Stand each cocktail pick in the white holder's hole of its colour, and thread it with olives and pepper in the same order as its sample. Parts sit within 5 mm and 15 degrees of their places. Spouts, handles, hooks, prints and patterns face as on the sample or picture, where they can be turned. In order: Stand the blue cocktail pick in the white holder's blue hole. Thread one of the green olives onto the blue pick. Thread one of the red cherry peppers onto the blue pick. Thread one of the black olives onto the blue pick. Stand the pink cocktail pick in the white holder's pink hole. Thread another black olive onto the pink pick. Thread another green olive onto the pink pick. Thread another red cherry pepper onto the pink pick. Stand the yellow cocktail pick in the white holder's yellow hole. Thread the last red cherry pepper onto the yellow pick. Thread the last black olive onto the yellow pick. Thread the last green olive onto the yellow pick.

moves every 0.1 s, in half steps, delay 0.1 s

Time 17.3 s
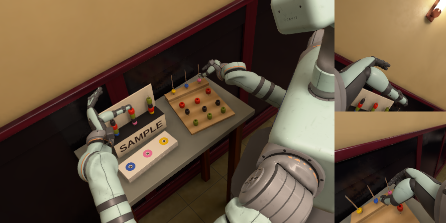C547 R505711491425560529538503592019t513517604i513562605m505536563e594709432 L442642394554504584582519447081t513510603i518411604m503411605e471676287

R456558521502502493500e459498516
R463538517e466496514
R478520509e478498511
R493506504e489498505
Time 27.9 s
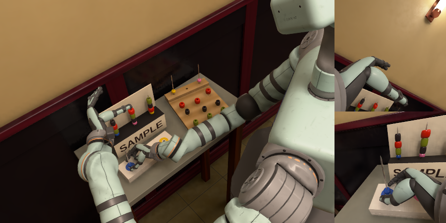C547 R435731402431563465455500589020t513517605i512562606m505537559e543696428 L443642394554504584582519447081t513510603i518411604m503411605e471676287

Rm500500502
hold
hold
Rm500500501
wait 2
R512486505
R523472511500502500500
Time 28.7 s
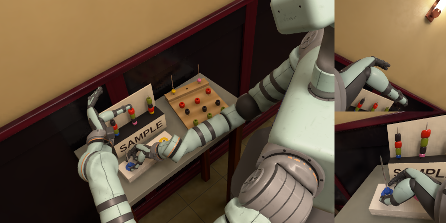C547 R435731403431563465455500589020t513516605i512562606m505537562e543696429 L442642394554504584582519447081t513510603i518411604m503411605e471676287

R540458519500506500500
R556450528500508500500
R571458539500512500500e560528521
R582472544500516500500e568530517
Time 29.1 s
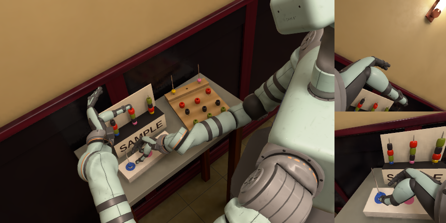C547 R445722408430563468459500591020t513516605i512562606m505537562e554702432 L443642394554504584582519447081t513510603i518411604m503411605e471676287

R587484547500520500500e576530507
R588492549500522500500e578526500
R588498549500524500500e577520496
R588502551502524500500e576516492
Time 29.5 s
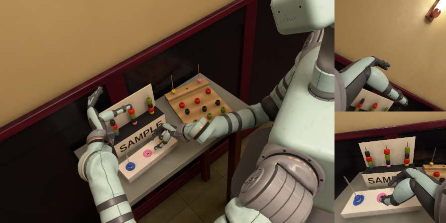C547 R463719418426564479473501596020t513516605i512562606m505537562e572707433 L443642394554504584582519447081t513510603i518411604m503411605e471676287

R588504551501524498500e578514490
R588508549501526498500e575510488
R586510549500526500500e573504489
R586510549500526500500e574500491
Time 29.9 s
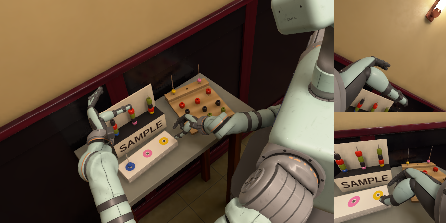C547 R482721430424565493491500600020t513517605i512562606m505537562e589709431 L443642394554504584582519447081t513510603i518411604m503411605e471676287

R588510551501526498500e574496491
R586512551501524498500e577494478
R584514552500522500500e577490471
R584514550500520500500e575486480
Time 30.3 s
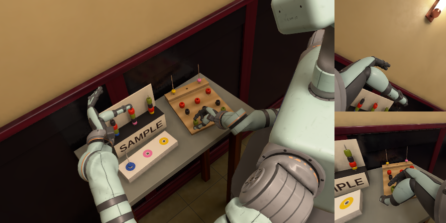C547 R501723441425565506509500600020t513517605i512562606m505537562e606708428 L443642394554504584582519447081t513510603i518411604m503411605e471676287

R580514549501516498500e571482477
R568514545501512498500e562480483
R548514536500508500500e542484496
R526514525e524492496
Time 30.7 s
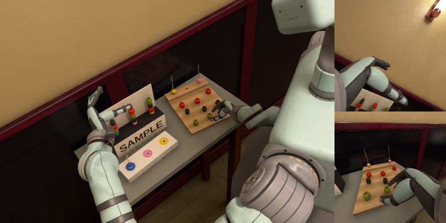C547 R517727452426566514519500598020t513517605i512562606m505537562e619704425 L443642394554504584582519447081t513510603i518411604m503411605e471676287

R511508512
hold
hold
hold
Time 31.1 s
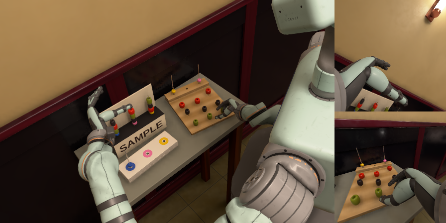C547 R519729454426566515520500598020t513517605i512562606m505537562e620703425 L443642394554504584582519447081t513510603i518411604m503411605e471676287

hold
hold
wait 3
R492506502
R483514506
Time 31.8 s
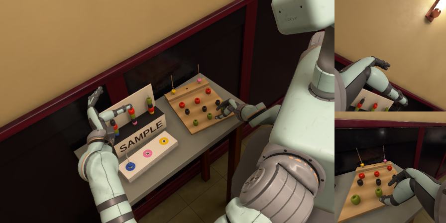C547 R518729454426566515520500598020t513517605i512562606m505537562e620704425 L443642394554504584582519447081t513510603i518411604m503411605e471676287

R478518509
R475522508
R479518505
R486510503
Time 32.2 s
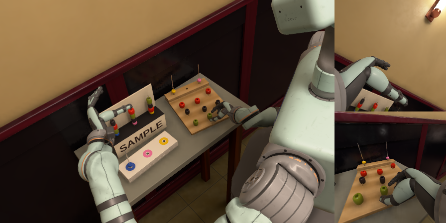C547 R512734456426566515520500598020t513517605i512562606m505537562e614706426 L443642394554504584582519447081t513510603i518411604m503411605e471676287

R494502501
R500500500
hold
hold
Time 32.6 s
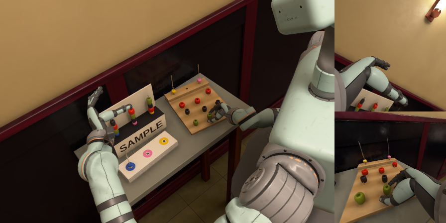C547 R511735456426566515520500598020t513517605i512562606m505537562e613706426 L443642394554504584582519447081t513510603i518411604m503411605e471676287

Rt500504500i500495500
Rt500506500i500493500
Ri500493500
Rt500505500i501493500
Rt500505500i501493500
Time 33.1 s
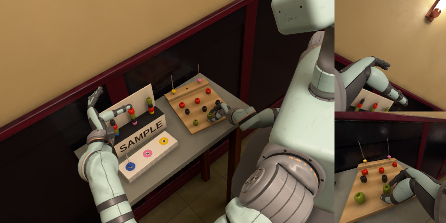C547 R511735456426566515520500598011t513522605i513555606m505537562e613706426 L443642394554504584582519447081t513510603i518411604m503411605e471676287

Rt500505500i501493500
Rt500503499i500494498
Rt501508497i502489496m500500499
Rt501514495i502484493m500500497
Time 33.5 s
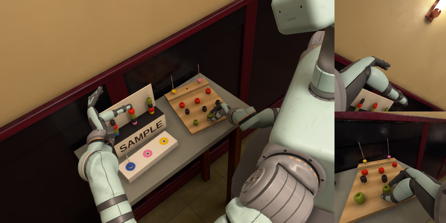C547 R512735456426566515520500598008t513524605i513552606m505537562e613706426 L443642394554504584582519447081t513510603i518411604m503411605e471676287

R502496500t502515495i503484494
R502494500m500500497
R502482500m500500497
R500468498e496500501
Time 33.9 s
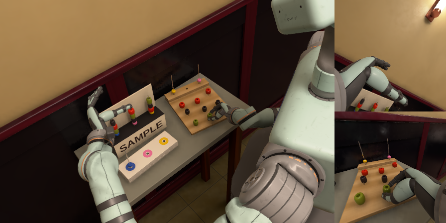C547 R511734456426566515520500598006t513525604i514551605m505537558e613706426 L443642394554504584582519447081t513510603i518411604m503411605e471676287

R487452489500498500500m500500497e485504497
R470442478500494500500e470510493
R450442465500490500500e451514491
R435448452500486500500m500500498e437516493
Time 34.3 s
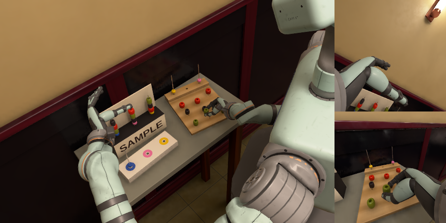C547 R505723452426566511516500599006t513525604i514551605m506537555e606708424 L443642394554504584582519447081t513510603i518411604m503411605e471676287

R426454448500482502500
R426460448500478502500
R426464448500476500500m500501498
R425466446500476500500e427502511
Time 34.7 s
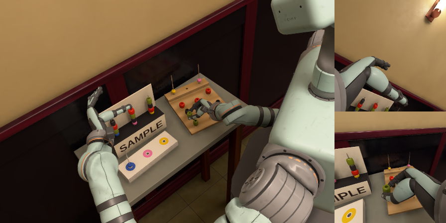C547 R488714439425566500500500600006t513525604i514551605m506537554e590711423 L442642394554504584582519447081t513510603i518411604m503411605e471676287

R423466446500474502500e422494535
R424470448500474502500e423490533
R424472448498474500500e424486518
R423472446498474500500e421480523
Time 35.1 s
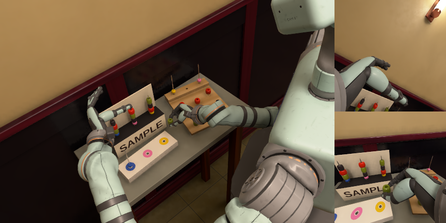C547 R470708427426566486481500598006t513525604i514551605m506538552e573709428 L443642394554504584582519447081t513510603i518411604m503411605e471676287

R423472446498476500500e417474530
R423476446498476500500e418472519
R422480447500478500500e423470504
R422482447500480502500e425464495
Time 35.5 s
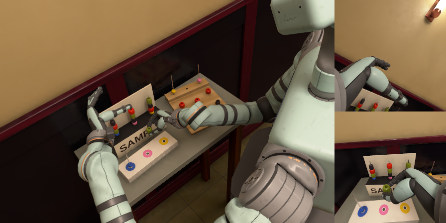C547 R452703414430566474464500593006t513525604i514551605m506538552e555703431 L442642394554504584582519447081t513510603i518411604m503411605e471676287

R426486448499484502500e430462490
R433490452498488500500e436464489
R452494464498492500500e449468500
R470498478e463472509
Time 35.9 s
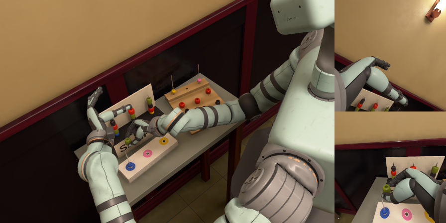C547 R437702403433566467455500589006t513525604i514551605m506538552e541695429 L442642394554504584582519447081t513510603i518411604m503411605e471676287

R488498493t503514496e481482509
hold
R503496503
hold
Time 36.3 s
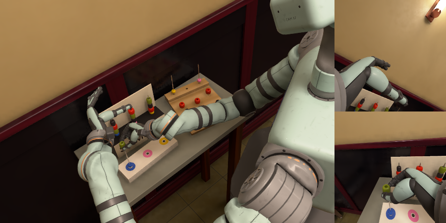C547 R435702402433566466455500589006t514525604i514551605m506538552e539693430 L443642394554504584582519447081t513510603i518411604m503411605e471676287

R502498501
R502506501
R503514503
R503516503
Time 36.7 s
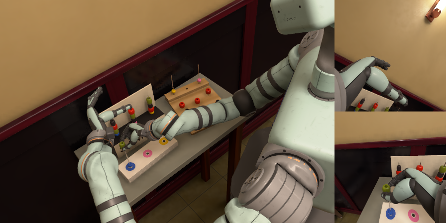C547 R435704402433566466455500589006t514525604i514551605m506538552e539693430 L442642394554504584582519447081t513510603i518411604m503411605e471676287

R503518503
R502524501
R504532499
R504540501
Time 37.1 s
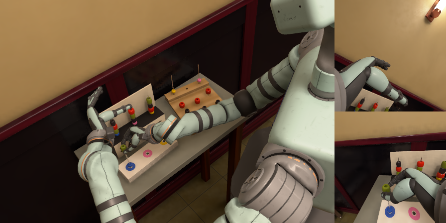C547 R435710402433566466455500589006t515525604i514551605m506538552e540694430 L443642394554504584582519447081t513510603i518411604m503411605e471676287

R502544501
R502546501e501500504
R502546501e499500504
R502544501e500500498
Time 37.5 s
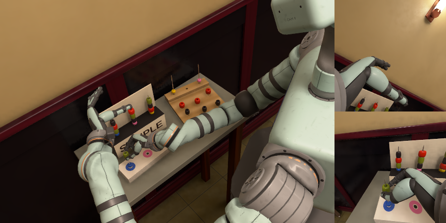C547 R435720403432566466455500589006t516525604i514551605m506538552e541694431 L443642394554504584582519447081t513510603i518411604m503411605e471676287

R502542501t499514496e499500496
R502532500
R502520500
R502508501
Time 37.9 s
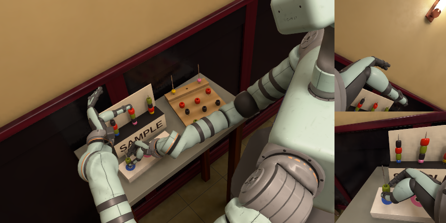C547 R435727403433566466455500589006t515525604i514551605m506538552e541695430 L443642394554504584582519447081t513510603i518411604m503411605e471676287

hold
hold
hold
R502496500t500507498i501492498
R502494500t499500500i500499500
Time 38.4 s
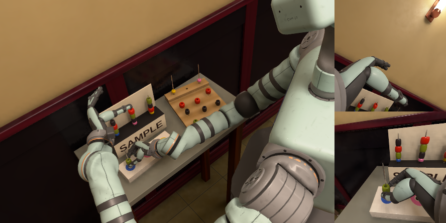C547 R435727403433566466455500589006t515525604i514551605m506538552e541695430 L443642394554504584582519447081t513510603i518411604m503411605e471676287

Rt500499500i500501500
Rt500498500i500501500
Rt500498500i500502500
Rt500498500i500502500
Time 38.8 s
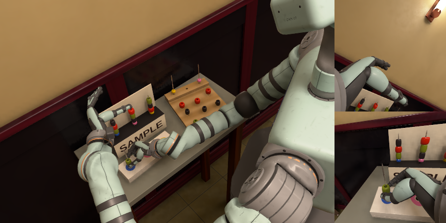C547 R435727403433566466455500589010t515523604i514553606m506538552e541695430 L442642394554504584582519447081t513510603i518411604m503411605e471676287

Rt499492500i499510499m500499504
Rt499492500i499510500m500498506
Rt499494500i499508500m500499507
R505496503t499498500m500500505
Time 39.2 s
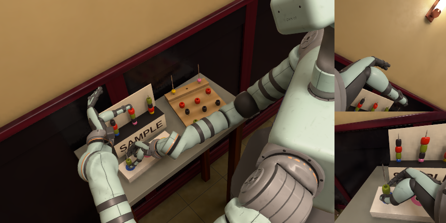C547 R435727403433566466455500589020t514516605i513562606m506536557e541695430 L442642394554504584582519447081t513510603i518411604m503411605e471676287

R519496510m500500504
R538496520
R559492533500506500500
R577488545500510500500m500500501e569532529
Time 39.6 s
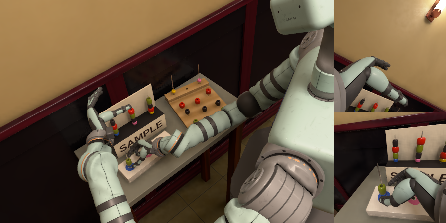C547 R440727406433566467456500590022t513515605i513563606m506536562e549699433 L442642394554504584582519447081t513510603i518411604m503411605e471676287

R585488554500514500500e577530529
R588490559500520502500e579528522
R587492564500522502500e579524514
R584494566500524500500e578518508
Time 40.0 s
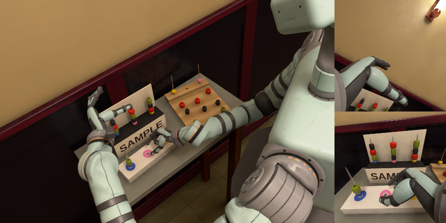C547 R459725418429566475467500594022t513515605i513563606m506536562e567705439 L443642394554504584582519447081t513510603i518411604m503411605e471676287

R580494569500526500500e575514505
R578496570500528502500e572510501
R577498572500530502500e568508500
R575500575500530500500e567506494
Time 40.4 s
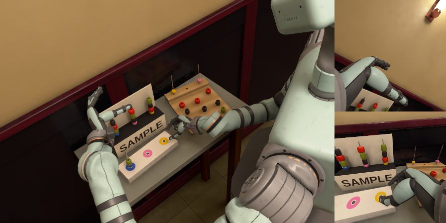C547 R476724434425565489486500599022t513515605i513563606m506536562e583707440 L443642394554504584582519447081t513510603i518411604m503411605e471676287

R574502577500530500500e566506476
R572502579502530501500
R570502580502528501500
R568504580500528500500e549502474
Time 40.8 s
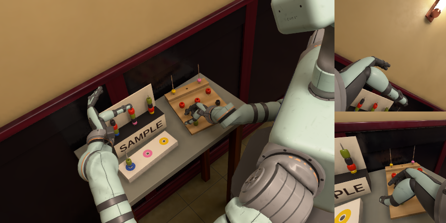C547 R492725451424565506508500600022t513515605i513563606m506536562e598708436 L443642394554504584582519447081t513510603i518411604m503411605e471676287

R567504581500528500500e543500475
R567506581502526500500e540494495
R567504581500524502500e537494491
R565506581500522502500e532494486
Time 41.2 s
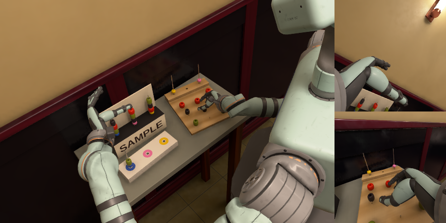C547 R507726470426565520527500596022t513515605i513563606m506536562e607707433 L443642394554504584582519447081t513510603i518411604m503411605e471676287

R560508580502520500500e529490501
R552508572500516500500e524488515
R533510554
R517510535500504500500
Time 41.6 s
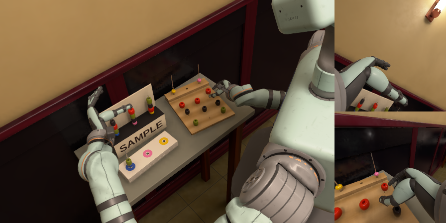C547 R519728486429564529538501592022t513515605i513563606m506536562e613704435 L443642394554504584582519447081t513510603i518411604m503411605e471676287

R506502517502502500500
R503498503
hold
hold
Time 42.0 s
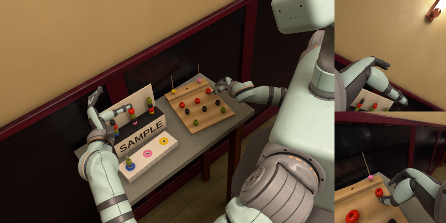C547 R520729490430564530539500592022t513515605i513563606m506536562e613704436 L443642395554504584582519447081t513510603i518411604m503411605e471676287

hold
R500498500
R493504506
R486512510
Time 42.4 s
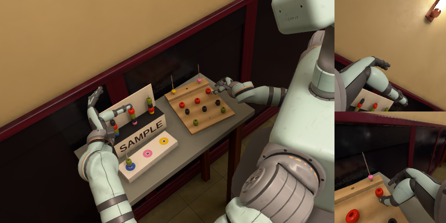C547 R519730490430564530539500592022t513515605i513563606m506536562e612704436 L443642394554504584582519447081t513510603i518411604m503411605e471676287

R480520513
R477522514
R482516510e474508496
R487508507e479508489
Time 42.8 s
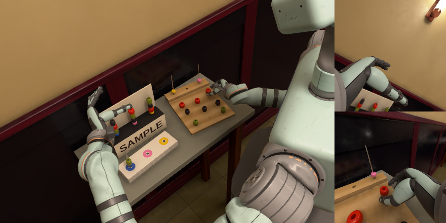C547 R514735493430564530539500592022t513515605i513563606m506536562e607706437 L443642395554504584582519447081t513510603i518411604m503411605e471676287

R494504501
hold
hold
hold
Rt500503500i500496500
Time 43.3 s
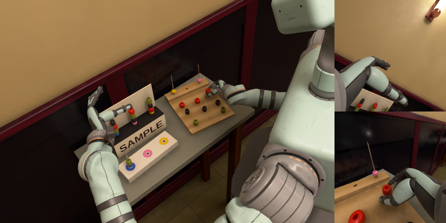C547 R513736493430564530539500592022t513515605i513563606m506536562e605706436 L443642394554504584582519447081t513510603i518411604m503411605e471676287

Rt500505500i500494500
Rt500505500i500494500
Rt500505500i500493500
Rt500504500i500493500
Rt499504500i500493500
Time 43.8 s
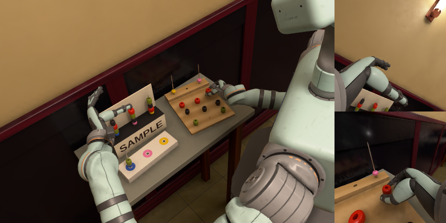C547 R513736493430564530539500592013t513521605i513556606m506536562e605706436 L443642394554504584582519447081t513510603i518411604m503411605e471676287

Rt499500500i500496500
Rt500506499i501493498
Rt501512497i502488496m500500497
Rt501516495i502485494
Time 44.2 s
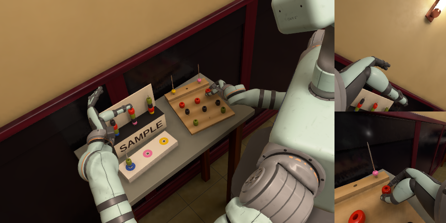C547 R513736494430564530539500592011t513521605i513552606m506536562e605706436 L443642394554504584582519447081t513510603i518411604m503411605e471676287

R502494500
R502482500t501517495i502485494m500500497
R499468496
R488454482500498500500m500500497
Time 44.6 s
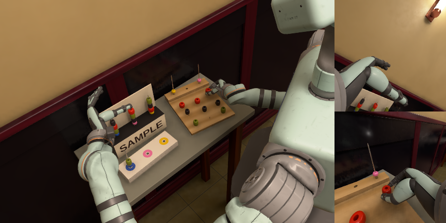C547 R513733493430564530539500592009t513523604i513551605m506537558e605706436 L443642394554504584582519447081t513510603i518411604m503411605e471676287

R473444465500494500500
R457446449500488500500i503485495m500500497e472508494
R445454435500484500500e466508494
R440462428500482500500e460508489
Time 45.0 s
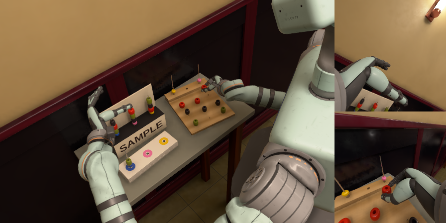C547 R505723484428565526533500594009t513523604i513551605m506537555e599708434 L443642394554504584582519447081t513510603i518411604m503411605e471676287

R439466426500480500500m500501498e458506489
R437468427500476502500e459506493
R437470427500476502500e458504496
R439472426500476500500e456498513
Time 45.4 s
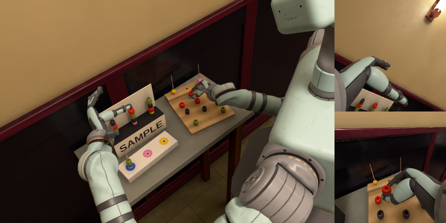C547 R491716468425564514518499598009t512523604i514552606m506538553e589709432 L443642394554504584582519447081t513510603i518411604m503411605e471676287

R439474426498474500500e455494525
R438476429498472500500t503516495e453494517
R437474427498472500500e447490519
R437474425500472500500e442486526
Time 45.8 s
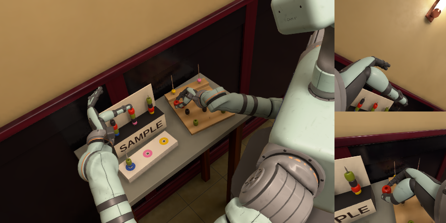C547 R476710451424565499499500600009t513523604i514552606m506538553e578708435 L443642394554504584582519447081t513510603i518411604m503411605e471676287

R437478427500472500500e440486516
R437480427498474500500e441486502
R437478425499474502500e434480509
R437480425498476500500e432474516
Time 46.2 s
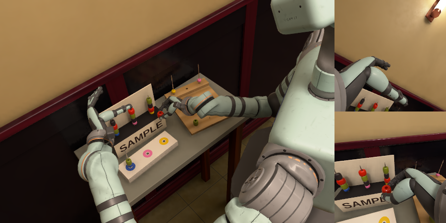C547 R462706433425565484479500598009t514523604i514552606m506538553e564704438 L443642394554504584582519447081t513510603i518411604m503411605e471676287

R437484427500476500500e431472504
R435484427500478500500e434472489
R437486427498480500500e434472481
R440490428498484500500e437472476
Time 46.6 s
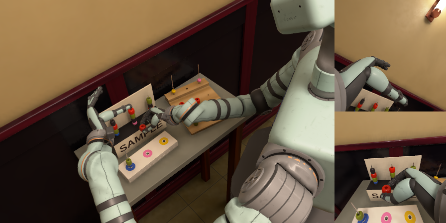C547 R447703416429565472463499593009t514523604i514552606m506538553e549698436 L442642394554504584582519447081t513510603i518411604m503411605e471676287

R445494435498488500500e443472475
R460496452498492500500e458476477
R476496469
R490496486
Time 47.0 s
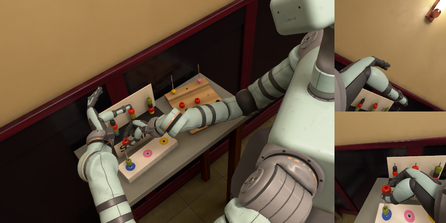C547 R436702403432565466455500589009t514523604i514552606m506538553e540693430 L442642394554504584582519447081t513510603i518411604m503411605e471676287

R500498498
hold
Rt503515496
hold
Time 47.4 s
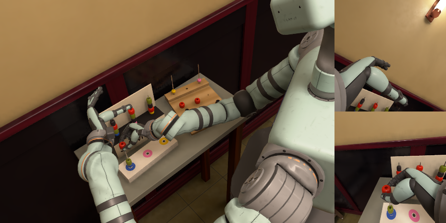C547 R435702402432565466455500589009t514523604i514552606m506538553e539693430 L443642394554504584582519447081t513510603i518411604m503411605e471676287

hold
R503504503
R501512506
R501518504
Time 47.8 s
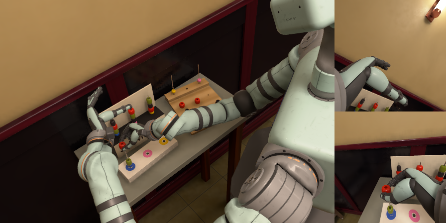C547 R435703402432565466455500589009t515523604i514552606m506538553e540693430 L442642394554504584582519447081t513510603i518411604m503411605e471676287

R502520501
R504522501
R504528501
R502536500e501500506
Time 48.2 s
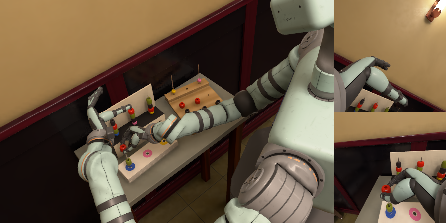C547 R435709403432565466455500589009t516523604i514552606m506538553e541694430 L443642394554504584582519447081t513510603i518411604m503411605e471676287

R502542501t499515495
R502544501
R502540501
R502530501
